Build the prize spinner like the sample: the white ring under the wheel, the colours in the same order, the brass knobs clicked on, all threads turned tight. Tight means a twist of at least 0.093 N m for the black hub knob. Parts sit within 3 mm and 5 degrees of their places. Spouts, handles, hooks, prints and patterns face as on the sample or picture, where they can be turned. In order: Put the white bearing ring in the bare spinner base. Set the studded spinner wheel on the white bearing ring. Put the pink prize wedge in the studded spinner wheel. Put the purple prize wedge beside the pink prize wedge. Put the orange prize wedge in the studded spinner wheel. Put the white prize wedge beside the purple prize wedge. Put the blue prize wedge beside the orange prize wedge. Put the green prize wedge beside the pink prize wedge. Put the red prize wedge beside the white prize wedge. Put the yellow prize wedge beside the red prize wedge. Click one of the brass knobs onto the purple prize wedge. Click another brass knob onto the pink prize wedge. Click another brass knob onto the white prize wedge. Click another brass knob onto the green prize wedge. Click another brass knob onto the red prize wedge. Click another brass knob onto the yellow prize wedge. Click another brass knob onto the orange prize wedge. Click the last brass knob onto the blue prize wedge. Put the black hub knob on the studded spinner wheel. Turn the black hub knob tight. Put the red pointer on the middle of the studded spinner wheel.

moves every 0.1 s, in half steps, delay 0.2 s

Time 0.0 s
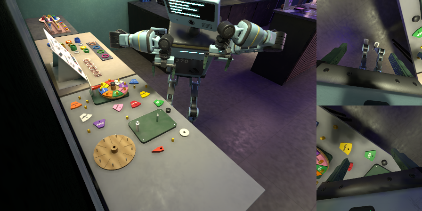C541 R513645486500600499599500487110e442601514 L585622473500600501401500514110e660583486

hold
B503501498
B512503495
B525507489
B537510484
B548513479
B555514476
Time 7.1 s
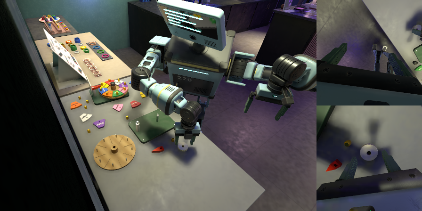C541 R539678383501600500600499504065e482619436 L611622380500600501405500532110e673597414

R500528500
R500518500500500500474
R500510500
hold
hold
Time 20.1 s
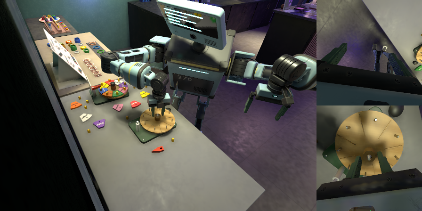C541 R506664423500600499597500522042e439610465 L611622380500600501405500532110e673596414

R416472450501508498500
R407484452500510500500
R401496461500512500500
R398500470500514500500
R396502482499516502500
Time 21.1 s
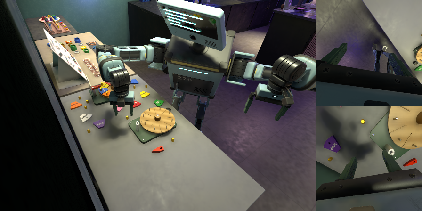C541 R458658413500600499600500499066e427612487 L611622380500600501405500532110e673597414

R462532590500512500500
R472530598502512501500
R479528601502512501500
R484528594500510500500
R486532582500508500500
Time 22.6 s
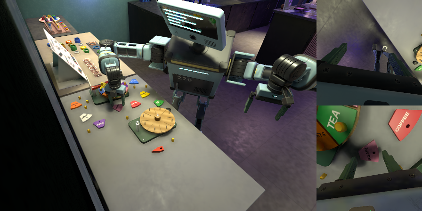C541 R444678454499600500598501481066e421621528 L611622380500600501405500532110e673597414

R500528500
R500518500498500499478
R500510500
R500504500
R500504500
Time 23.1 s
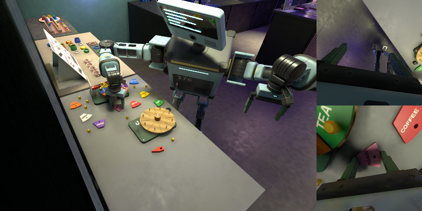C541 R444683454500600499598500481056e421622528 L611622380500600501405500532110e673597414

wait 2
R501492496
R504478489e497488484
R511464464
R521458437
R529460417
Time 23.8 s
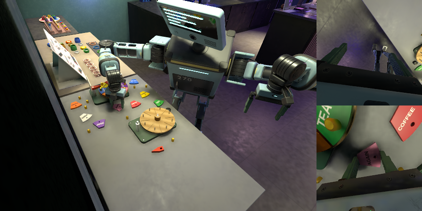C541 R445679450500600499598500481055e421620524 L611622380500600501405500532110e673596414

R533462406
R538462403
R543460407
R551456410500498500500e526472401
R559454417
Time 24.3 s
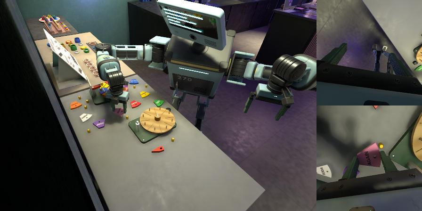C541 R454668426500600500598500481055e423616497 L611622380501600501405500532110e673597414

R566454426
R574458434
R587476456497498501500
R600492478
R609502494e539486448
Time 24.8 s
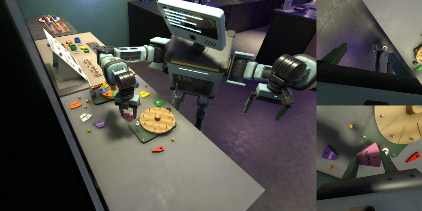C541 R473658407500600500598500482055e433610474 L611622380501600501405500532110e673597414

R608504502
R608506519501498498500
R602512536
R598512545
R596514546
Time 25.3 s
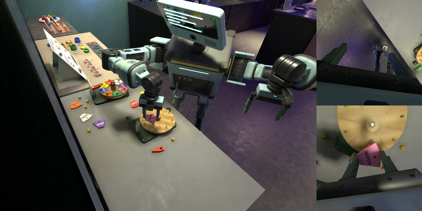C541 R503659410500600499599500484055e443608461 L611622380501600501405500532110e673597414

R586524545
R568534540e532506471
R538536525
R515530510
R504518501
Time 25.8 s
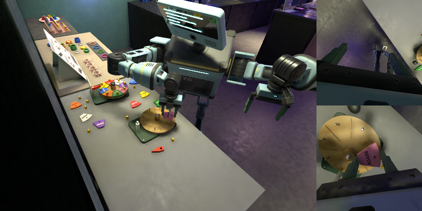C541 R523666421500600499599500484055e452609453 L611622380500600501405500532110e673597414

hold
hold
hold
R498506499
R499510502
R499514502
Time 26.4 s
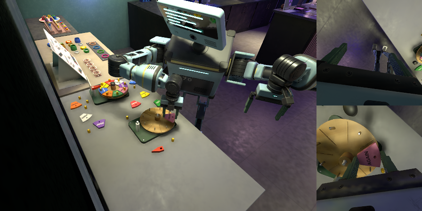C541 R523669421501600499599499484055e452611452 L611622380500600501405500532110e673597414

R500514500
R500516500
R500518500
R500516500
R500514500
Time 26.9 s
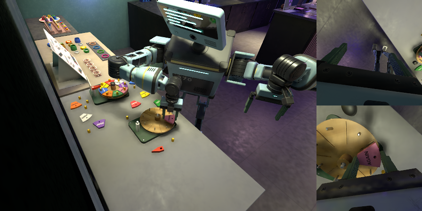C541 R523673421500600499599499484055e452613452 L611622380500600501405500532110e673597414

hold
hold
hold
R500502500500500500510
R500502500500500500509
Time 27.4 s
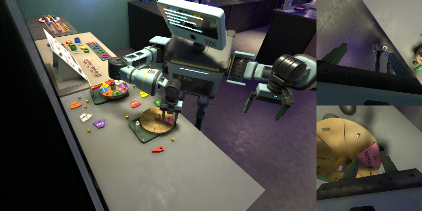C541 R523675421500600499599499484055e452614452 L611622380500600501405500532110e673597414

hold
hold
R500496500
R500486500
R498470499
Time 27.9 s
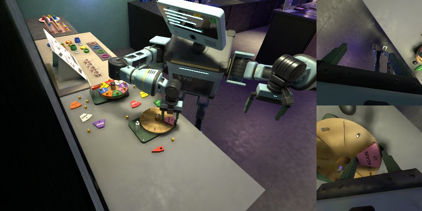C541 R523675421500600499599499484064e452614452 L611622380500600501405500532110e673597414

R490448498500502500500
R475432497500506500503e487460519 Le502500501
R443448498502514501500e465470536
R409474498502524501500e442488557
R390490497500530500500
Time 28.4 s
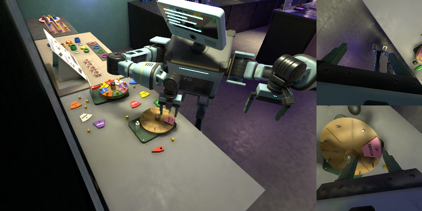C541 R517662421500600499598500479067e448607456 L611622380500600501405500532110e673596414

R388492497500530500500
R391492495500528500500
R391496494500528500500
R391500495499528502500e464502561
R389506495501530503500
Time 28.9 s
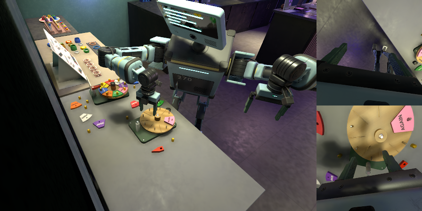C541 R487660420501600499588499453067e432609475 L611622380500600501405500532110e673597414

R393514496500530500500
R393524496500528500500
R393530494500526500500
R395536495499528502500
R397540496499528502500e489512530
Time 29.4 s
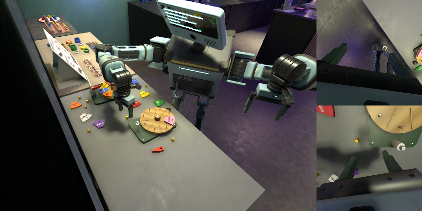C541 R457665419501600500573499431067e425613489 L611622380500600501405500532110e673597414

R399538496500526500500
R403534496500524500500
R414532496499522502500
R437524496499516502500
R462516499499510502500
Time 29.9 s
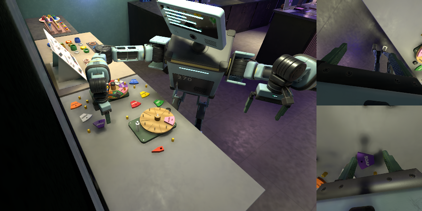C541 R431674418500600500554500416067e423617495 L611622380500600501405500532110e673597414

R484506498
R496500499500502500500
hold
hold
R500506500
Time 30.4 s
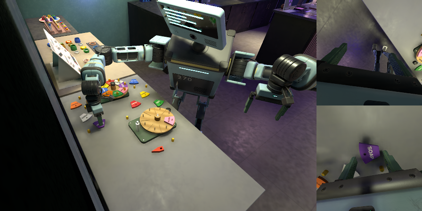C541 R426676418500600500550500413067e423618495 L611622380500600501405500532110e673596414

R501514498
R501526498501500503500
R500530500
R500526500
R500518500500500500477
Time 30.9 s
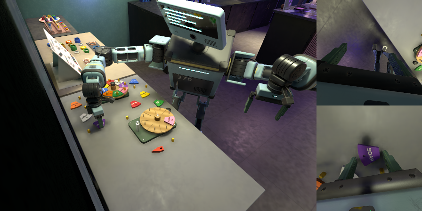C541 R426681417499600500550501413067e423619494 L611622380500600501405500532110e673596414

R500510500
R500506500
hold
hold
hold
hold
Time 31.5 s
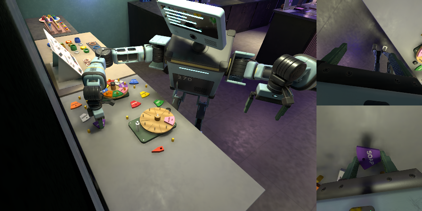C541 R426684417499600500550501413055e424620494 L611622380500600501405500532110e673596414

R504492501
R510480502498504499500
R530468505498514499500
R550466510500524500500
R568470513502532501500e500484500
R580474515501536498500e501484496
R584478514501536498500e502486494
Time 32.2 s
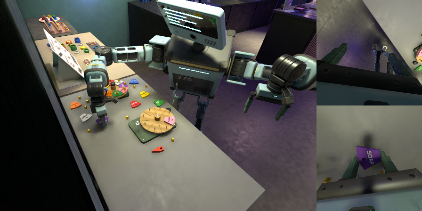C541 R434677419499600500539500408055e423618495 L611622380500600501405500532110e673597414

R584478514501538498500
R584478516500538500500
R582478516500538500500
R584478516501538498500
R582478514501538498500
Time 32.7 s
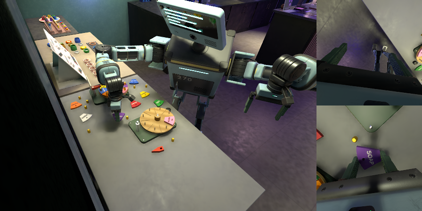C541 R456671423499600500505500400055e424615492 L611622380500600501405500532110e673597414

R580478515500538500500
R582480516502538501500e516478463 Le500500500
R584480514501538498500e522476457
R584480514500538500500e522478457
R580484515500538500500
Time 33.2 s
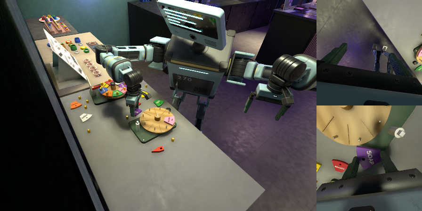C541 R479665427499600500470500405055e428610483 L611622380501600501405500532110e673597414

R578486514500538500500
R581488513501538498500
R582492514501536498500
R582498516500536500500e543478448
R576504514500534500500
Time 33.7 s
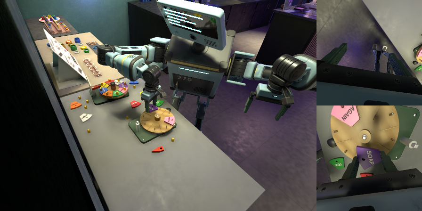C541 R501661430500600500439500421055e436606470 L611622380501600501405500532110e673597414

R568518513500532500500
R558532511501528498500
R536534507500518500500
R514528503500506500500
R502518501
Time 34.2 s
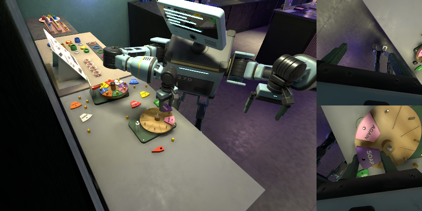C541 R519666434500600500419500441055e447605458 L611622380501600501405500532110e673597414

hold
hold
hold
R501504498
R499510497
R499514497500498500500
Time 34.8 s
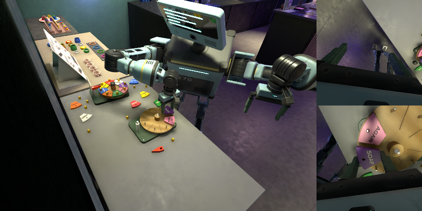C541 R520669434500600500419500442055e447606458 L611622380500600501405500532110e673597414

R500514500
R500516500
R500518500
R500516500
R500514500
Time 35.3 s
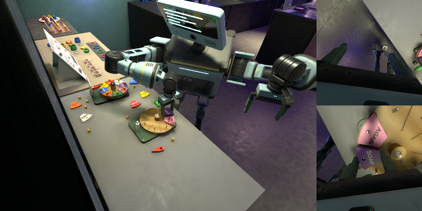C541 R520673433500600500419500441055e447609457 L611622380500600501405500532110e673597414

hold
hold
hold
R500502500501500498510
R500500500500500500509
